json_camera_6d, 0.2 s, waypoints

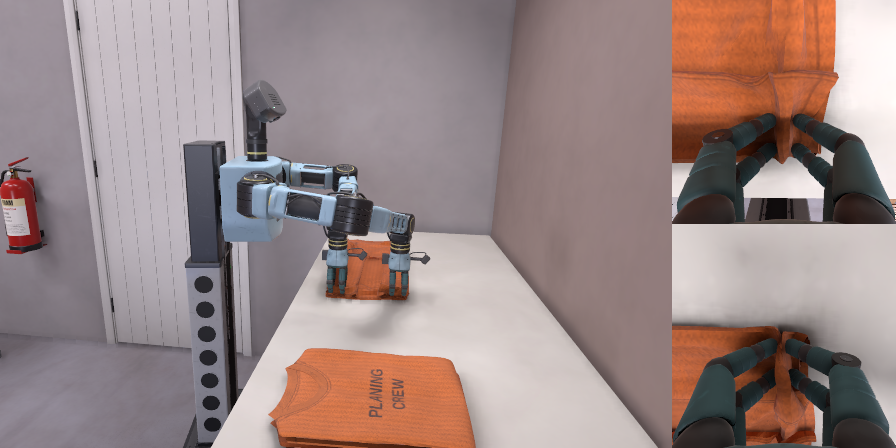R 193 213 1332, -1 97 24, -13 24 -96, 4, tips 18 -12 127, 19 7 126, -19 9 127, -19 -10 127. L 4 203 1354, -1 97 24, -13 24 -96, 16, tips 18 17 130, 19 -16 130, -19 -16 130, -19 16 130. Base. Camera 544, 1 -97 -24
{"right": {"position": [0.193, 0.213, 1.332], "rotation": [0.992, 0.046, -0.121, -0.128, 0.240, -0.962], "gripper": 0.004, "thumb": [0.018, -0.012, 0.127], "index": [0.019, 0.007, 0.126], "middle": [-0.019, 0.009, 0.127], "ring": [-0.019, -0.010, 0.127]}, "left": {"position": [0.004, 0.203, 1.354], "rotation": [0.991, 0.046, -0.122, -0.129, 0.241, -0.962], "gripper": 0.016, "thumb": [0.018, 0.017, 0.130], "index": [0.019, -0.016, 0.130], "middle": [-0.019, -0.016, 0.130], "ring": [-0.019, 0.016, 0.130]}, "base": [0.000, 0.000, 0.000]}

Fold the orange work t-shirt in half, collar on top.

{"right": {"position": [0.193, 0.214, 1.331], "rotation": [0.992, 0.047, -0.120, -0.128, 0.239, -0.963], "gripper": 0.000, "thumb": [0.018, -0.006, 0.126], "index": [0.019, -0.002, 0.123], "middle": [-0.019, -0.003, 0.123], "ring": [-0.019, 0.004, 0.122]}, "left": {"position": [0.004, 0.206, 1.355], "rotation": [0.991, 0.047, -0.121, -0.129, 0.243, -0.961], "gripper": 0.031, "thumb": [0.018, 0.023, 0.132], "index": [0.019, -0.024, 0.132], "middle": [-0.019, -0.024, 0.132], "ring": [-0.019, 0.024, 0.132]}, "base": [0.000, 0.000, 0.000]}
